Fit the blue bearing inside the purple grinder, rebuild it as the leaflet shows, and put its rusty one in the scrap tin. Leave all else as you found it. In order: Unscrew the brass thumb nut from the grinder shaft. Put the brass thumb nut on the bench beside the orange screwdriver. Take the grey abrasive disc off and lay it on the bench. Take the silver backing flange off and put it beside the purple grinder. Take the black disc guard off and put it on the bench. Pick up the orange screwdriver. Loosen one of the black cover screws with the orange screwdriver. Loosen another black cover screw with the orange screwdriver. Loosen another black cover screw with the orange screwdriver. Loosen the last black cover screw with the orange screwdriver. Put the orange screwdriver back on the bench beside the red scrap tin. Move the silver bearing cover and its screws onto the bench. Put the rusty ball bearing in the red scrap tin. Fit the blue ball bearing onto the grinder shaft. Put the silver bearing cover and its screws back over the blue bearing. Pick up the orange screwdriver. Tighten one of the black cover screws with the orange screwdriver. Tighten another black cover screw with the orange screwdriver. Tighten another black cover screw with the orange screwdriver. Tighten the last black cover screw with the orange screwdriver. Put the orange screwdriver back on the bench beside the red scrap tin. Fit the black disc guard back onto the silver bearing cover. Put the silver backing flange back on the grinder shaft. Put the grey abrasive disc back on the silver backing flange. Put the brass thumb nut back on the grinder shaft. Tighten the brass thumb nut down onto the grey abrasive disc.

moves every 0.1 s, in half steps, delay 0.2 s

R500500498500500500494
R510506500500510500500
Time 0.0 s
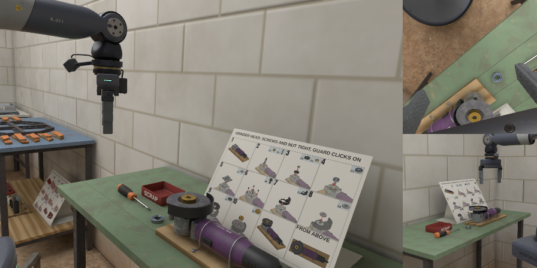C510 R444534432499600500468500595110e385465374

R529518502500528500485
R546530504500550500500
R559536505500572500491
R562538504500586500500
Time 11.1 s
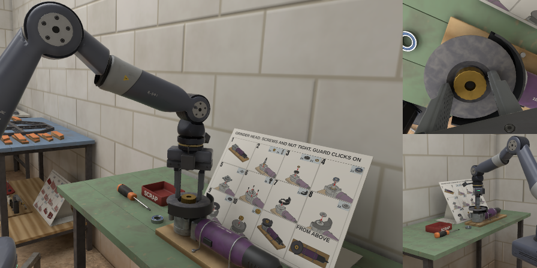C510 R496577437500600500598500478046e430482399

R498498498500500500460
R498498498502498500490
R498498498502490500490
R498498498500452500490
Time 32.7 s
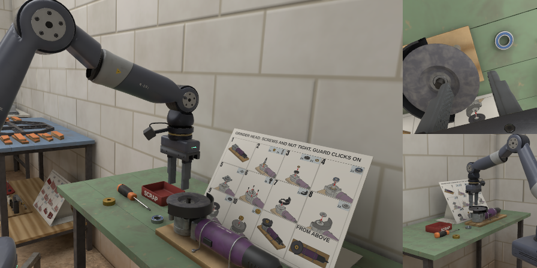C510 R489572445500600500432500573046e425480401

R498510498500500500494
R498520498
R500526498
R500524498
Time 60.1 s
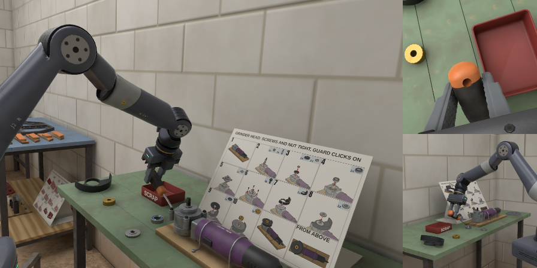C510 R465582484467587537574500567032e430489414

R502498498
R506496490
R511492485498500498500
R511484483495500497500
R511478483494500493500
R516472480492500490500
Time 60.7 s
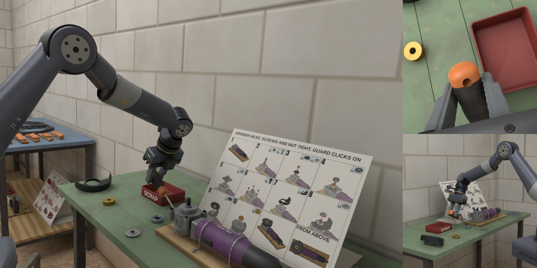C510 R467581482467587536574500567033e430489413

R521468475489498488500
R526464470487498487500
R529462467484500485500
R532464462482502486500
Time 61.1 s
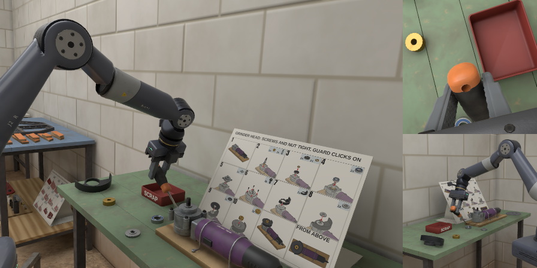C510 R471575478472591530573500568032e428486410

R535466457482502484500
R537468455482500484500
R539472454482500484500
R542478452482500484500
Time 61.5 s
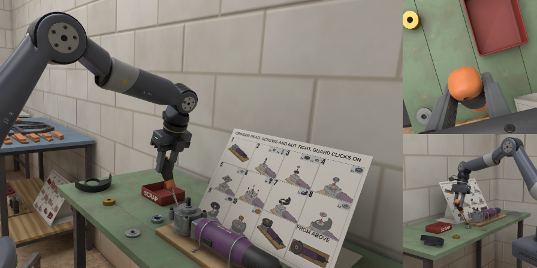C510 R477568470482596520574499568031e426484408

R542482452482500482500
R542486452482500482500
R541490454482500484500
R534496462485500487500
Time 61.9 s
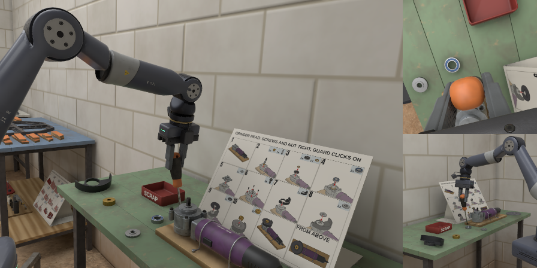C510 R486563461492599509574500568032e427483406

R521502473490500490500
R511508483492500492500
R504510491
R499508496
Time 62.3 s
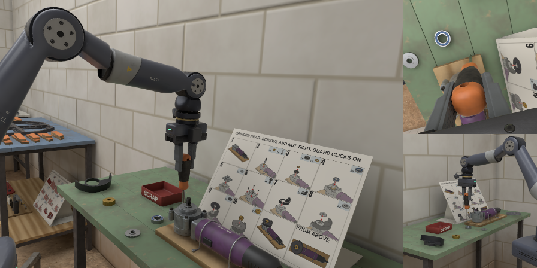C510 R492563454500600501574499568031e427483405

hold
hold
hold
R495490503
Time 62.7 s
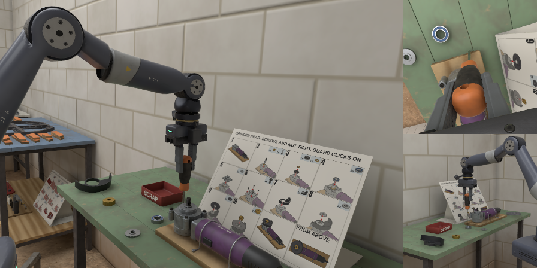C510 R492564454500600501574499568031e427483405

R491472506
R493448506500504500500
R496436499500512502500
R504420491500524502500
R512410481502534500500
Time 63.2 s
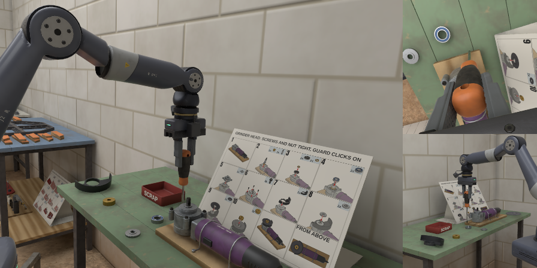C510 R492556455501600499575500566031e425482405

R523410466502548500500
R533422456502562500500
R545446445500576500500
R550474438500584500500
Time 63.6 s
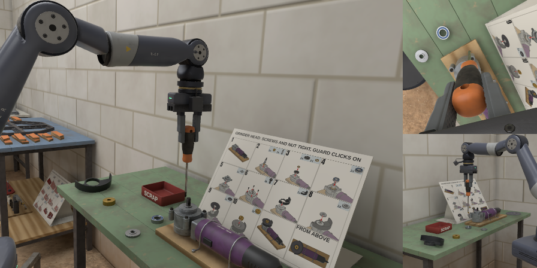C510 R495538450500600500591500540031e427481402

R543510445500580500500
R532536458500566500500
R517540476500542498500
R507532486500524498500
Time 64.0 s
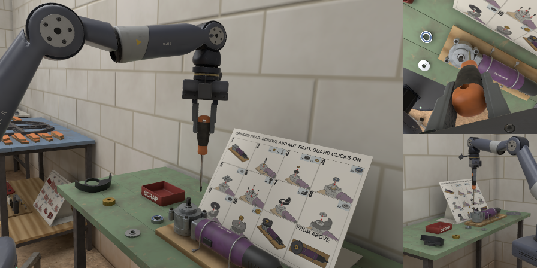C510 R505536439500600500598500483031e432483399

R499516496
R498504498502502500500
hold
R500498498
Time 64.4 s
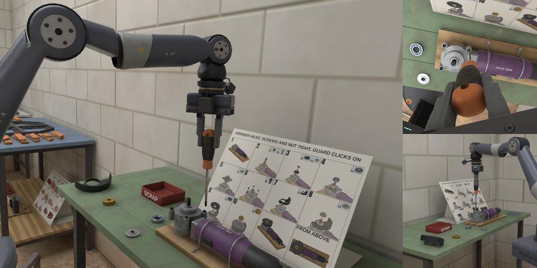C510 R507542437500600500594499467031e432483398

hold
hold
R495504497
R495510495
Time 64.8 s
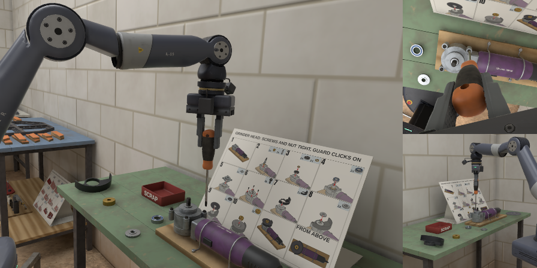C510 R507542437500600500594500467031e432483398

R497514495
R499516496500492500500
R500510498500452500500
R502504498500408500500
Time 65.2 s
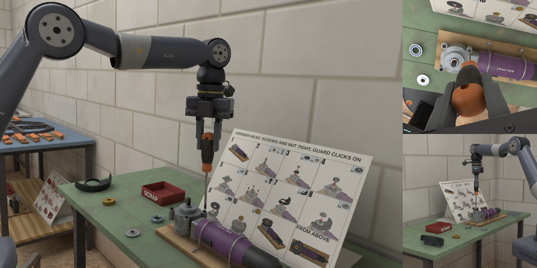C510 R506545436500600500595500468031e432483398

R502504500500388500500
R502504500500382500500
R500504500500382500500
R500504500500382500500
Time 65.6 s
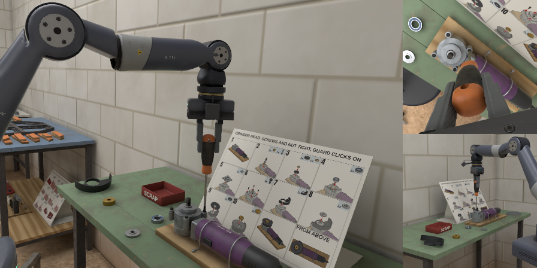C510 R507545436500600500594500534031e432483398

R500504500500380500500
R500502502498380500500
R500502502498384500500
R498502500498384500500
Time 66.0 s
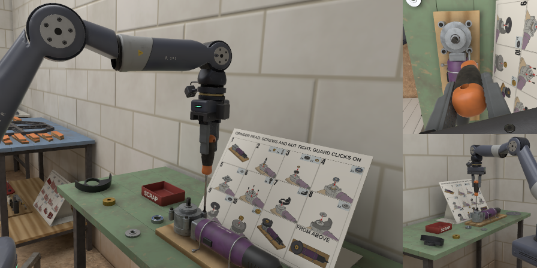C510 R507545436500600500523500597031e432484398

R498502500500382500500
R498502500500384500500
R498502500498382500500
R496502501498382500500
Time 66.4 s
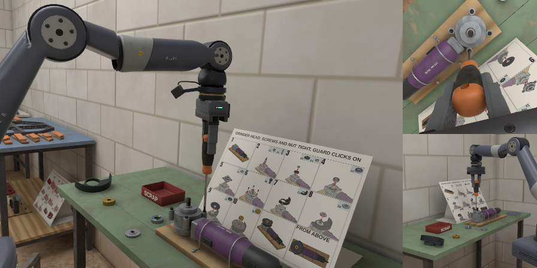C510 R507545437500600500440500580031e432484398

R496502499500382500500
R496502499500382500500
R498502498498380500500
R498502498498382498500
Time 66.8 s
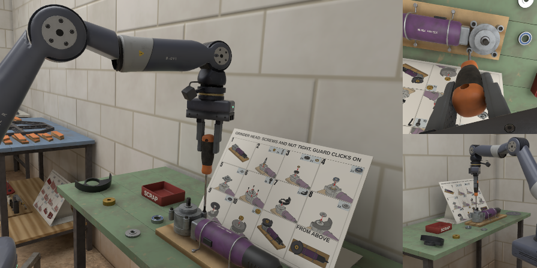C510 R507545437500600500401500515031e432483398

R497502497500382498500
R497502497500384498500
R497502497500382500500
R499502496500390500500
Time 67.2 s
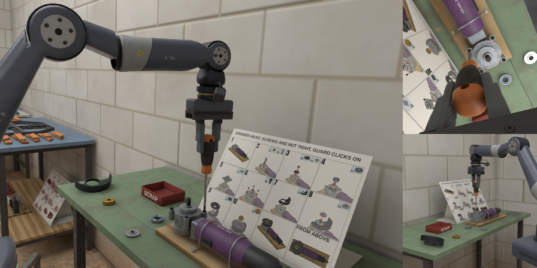C510 R506545437500600500426500433031e432483398

R500502498500430500500
hold
R498502498500496498500
hold
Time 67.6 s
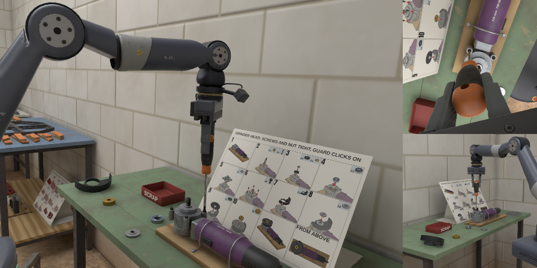C510 R506545437500600500480500402031e432483398

hold
R500494498
R500486498500508500500
R500486500500550500500
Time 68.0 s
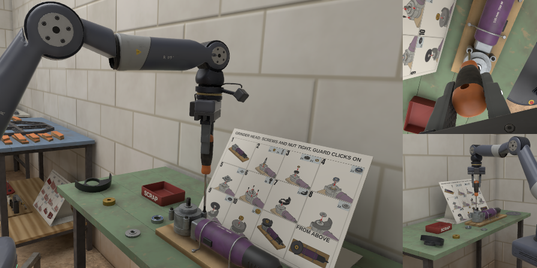C510 R506545437500600500480500402031e431483398

R500494500502594500500
R500498500502612500500
R500498500502616500500
R500498500500618502500
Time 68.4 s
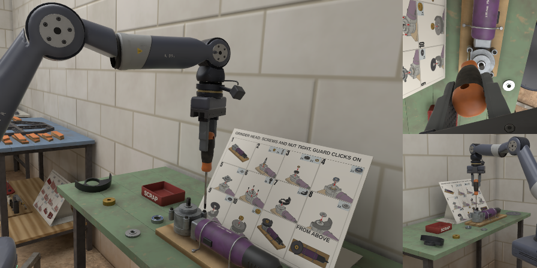C510 R506543437500600500430500428031e431483398

R500498498500618502500
R502498498502616500500
R502498498502618500500
R502498498502616500500
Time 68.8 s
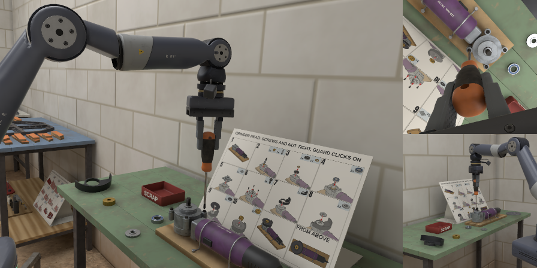C510 R507543437500600500400500498031e432483398

R499498496500616500500
R499498496500616500500
R499498496502616500500
R499498496502618500500
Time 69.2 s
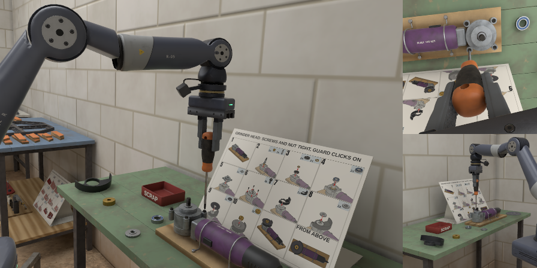C510 R507543437500600500434500575031e432484398

R499496496502618500500
R499498496502616500500
R497498495502616500500
R497498495502618500500
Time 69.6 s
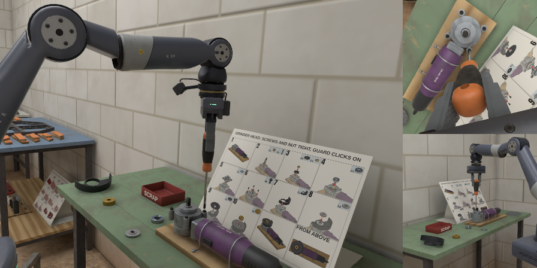C510 R507543437500600500517500599031e432484398

R497496497502616500500
R497498497500618500500
R495498497500616500500
R496498499502616500500
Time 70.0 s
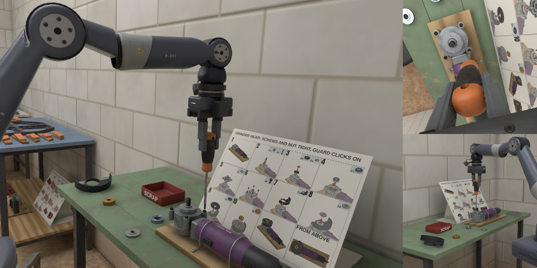C510 R507543436500600500587500550031e432483398

R496498499502608500500
R498506498502570500500
R498514498500516500500
R500510498500454500500
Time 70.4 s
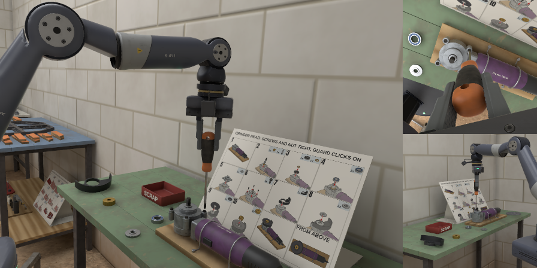C510 R506543436500600500596500471031e431483398

R502504498500414500500
R502504498500436500500
R500504498500476500500
hold
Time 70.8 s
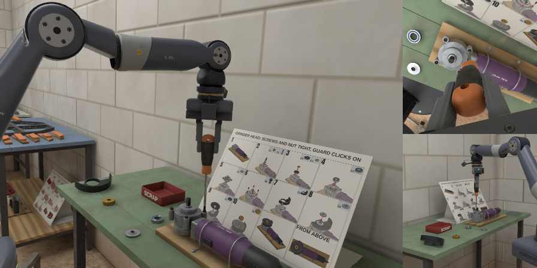C510 R507545436500600500600500508031e432483398

hold
R500504500500450500500
R502504500500402500500
R502504500500386500500
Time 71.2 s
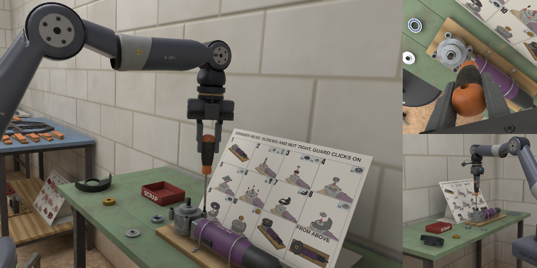C510 R507545436500600500597500525031e432483398

R502504500500380500500
R500504500500382500500
R500504500498382500500
R498504502498382500500
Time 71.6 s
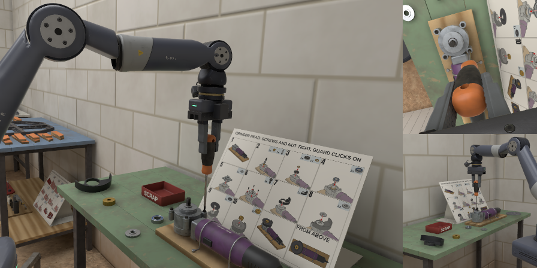C510 R507545436500600500553500585031e432484398

R498504502500382500500
R498504500500378500500
R498504500500380500500
R498504500498382500500
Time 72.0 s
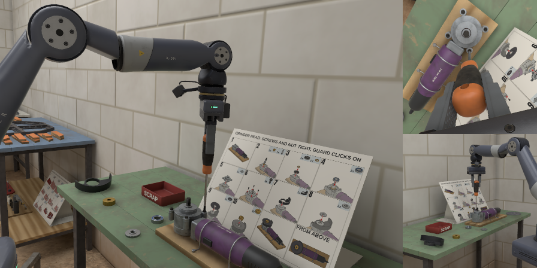C510 R507545437500600500468500595031e432484398

R496504501498380500500
R496504499500380500500
R496504499500380500500
R498504498498382500500
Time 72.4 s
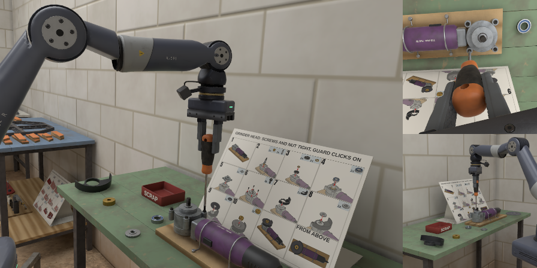C510 R507545437500600500407500536031e432483398

R498504498498382500500
R497504497500380500500
R497504497500382500500
R497504497500382498500
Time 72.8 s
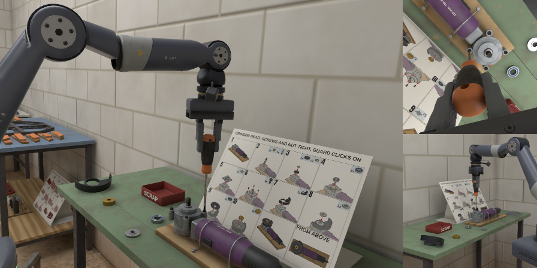C510 R506545437500600500413500451031e432483398

R497502497500388498500
R498494498500432500500
R500486498500482500500
R500486500500544500500
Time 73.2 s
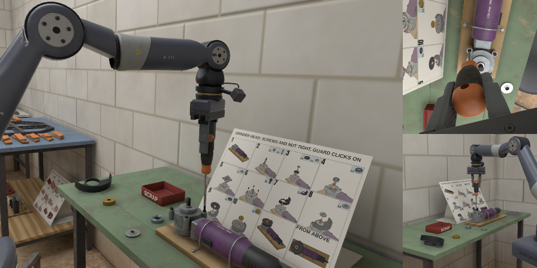C510 R506545437500600500478500402031e431483398

R500494500500592500500
R500498500502612500500
R500498500502616500500
R500498498502616500500
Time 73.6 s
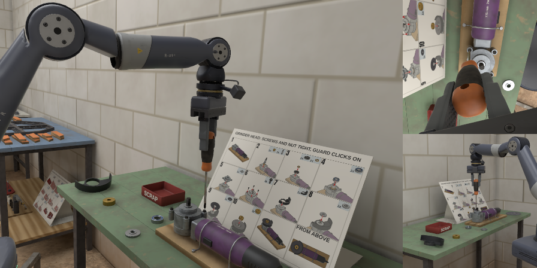C510 R506543437500600500438500421031e432483398

R500498498500616500500
R502496498500616500500
R502498498502616500500
R502500498502616500500
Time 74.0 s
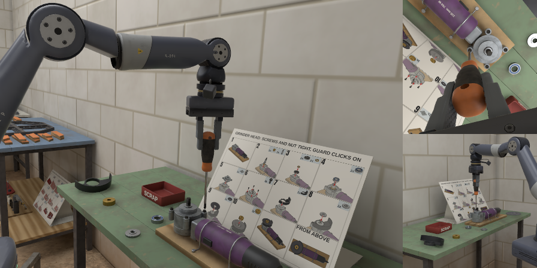C510 R507543437500600500400500509031e432483398

R499498496502618500500
R499498496502618500500
R499498496502618500500
R499498496502618502500
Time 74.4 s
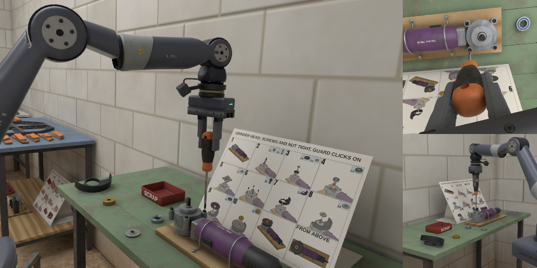C510 R507543437500600500434500575031e432484398

R499498496502616500500
R499498494502616500500
R497498495502616500500
R497498497502618500500
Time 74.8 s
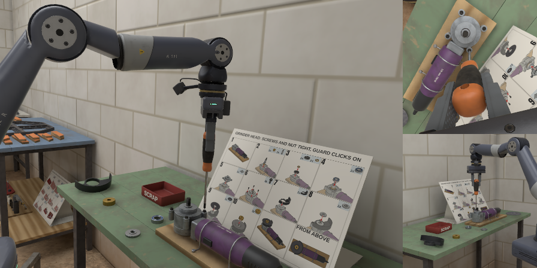C510 R507543437500600500517500599031e432483398

R497496497502616500500
R497496497502616500500
R495498497500616500500
R496498499500616502500
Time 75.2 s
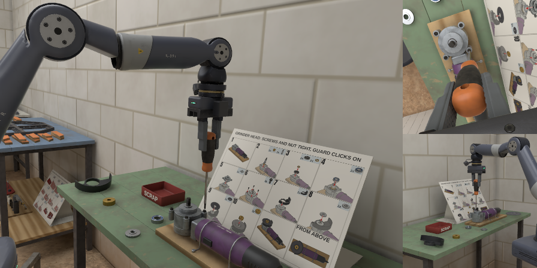C510 R507543436500600500587499549031e432483398

R496498499502610500500
R497498497502568500500
R498498498500524500500
hold
